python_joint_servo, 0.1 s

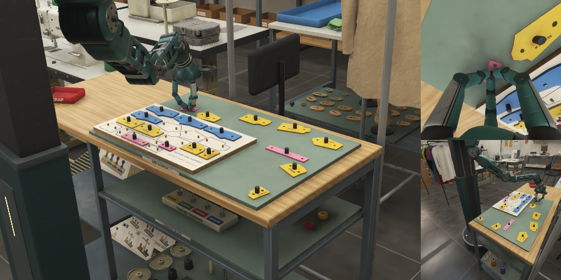R joints -36 48 49 -13 -59 -160, 582 346 34, 0 0 -100, -94 -33 0, 7, tips 0 -10 153, 11 7 152, -10 6 152. Torso joints 635. Base. Camera -480 -1097 725, 56 71 -42, 77 -64 -5
arm.servo_j([-0.637, 0.843, 0.847, -0.225, -1.027, -2.789])
arm.gripper.move(0.007)
arm.move_thumb(0.000, -0.010, 0.153)
arm.move_index(0.011, 0.007, 0.152)
arm.move_middle(-0.010, 0.006, 0.152)
torso.move(0.635)
base.move(0.000, 0.000, 0.000)

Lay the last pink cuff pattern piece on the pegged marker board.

arm.servo_j([-0.637, 0.843, 0.859, -0.224, -1.038, -2.792])
arm.gripper.move(0.000)
arm.move_thumb(0.000, 0.003, 0.145)
arm.move_index(-0.006, -0.003, 0.142)
arm.move_middle(0.007, -0.004, 0.141)
